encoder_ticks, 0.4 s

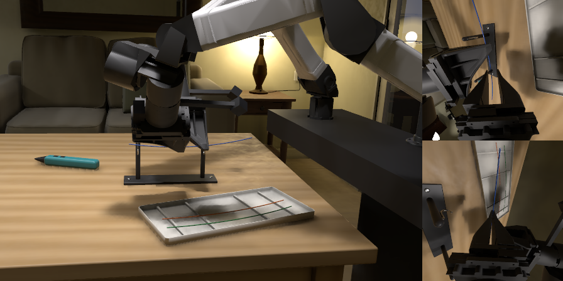R joints 20 45 79 39 50 27, 447 -23 103, -2 67 -74, 1 74 67, 1. L joints 22 61 48 54 52 26, 497 -8 110, -2 -66 -75, 3 75 -66, 20. Camera 645 825 329, -23 -94 -24, -97 23 4
2281,2559,2952,2495,2620,2350,1,2300,2739,2591,2668,2637,2343,20

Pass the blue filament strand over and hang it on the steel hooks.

2282,2577,2874,2598,2714,2338,0,2222,2673,2617,2768,2613,2248,20
